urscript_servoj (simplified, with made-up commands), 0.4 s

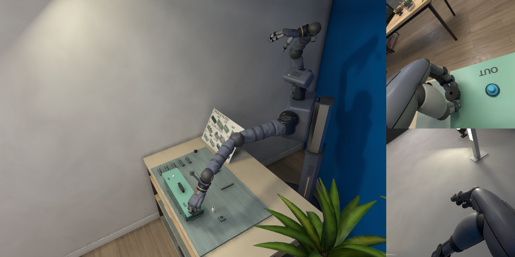R joints 163 12 -54 73 88 -104 36, 222 8 826, 68 7 -73, 59 54 60, 96, tips 15 -12 123, 21 106 124, 4 106 125, -13 107 122, -28 104 102. L joints 84 40 107 44 -89 -42 -9, 399 850 107, 3 -1 -100, -20 -98 0, 22, tips 15 -27 124, 24 -63 126, 6 -64 125, -10 -40 62, -21 -40 56. Torso joints 694. Base. Camera -142 1558 1219, 48 -70 -53, -85 -52 -10
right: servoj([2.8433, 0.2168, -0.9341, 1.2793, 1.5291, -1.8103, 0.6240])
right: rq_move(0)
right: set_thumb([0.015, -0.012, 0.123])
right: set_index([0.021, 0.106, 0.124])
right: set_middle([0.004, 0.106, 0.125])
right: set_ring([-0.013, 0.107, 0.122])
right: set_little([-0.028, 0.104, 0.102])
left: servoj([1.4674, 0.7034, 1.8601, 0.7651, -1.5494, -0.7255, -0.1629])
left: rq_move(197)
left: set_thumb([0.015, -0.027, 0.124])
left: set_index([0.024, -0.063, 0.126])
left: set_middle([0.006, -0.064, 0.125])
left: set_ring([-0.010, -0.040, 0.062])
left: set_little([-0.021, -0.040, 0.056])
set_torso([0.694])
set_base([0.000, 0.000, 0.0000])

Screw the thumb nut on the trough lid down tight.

right: servoj([2.8443, 0.2142, -0.9350, 1.2751, 1.5283, -1.8097, 0.6223])
left: servoj([1.5513, 0.8357, 2.0192, 0.6946, -1.3522, -0.8210, -1.2042])
left: rq_move(237)
left: set_thumb([0.017, -0.050, 0.117])
left: set_index([0.022, -0.053, 0.123])
left: set_middle([0.006, -0.053, 0.121])
left: set_ring([-0.010, -0.041, 0.057])
left: set_little([-0.021, -0.040, 0.053])
set_base([0.000, 0.000, 0.0003])
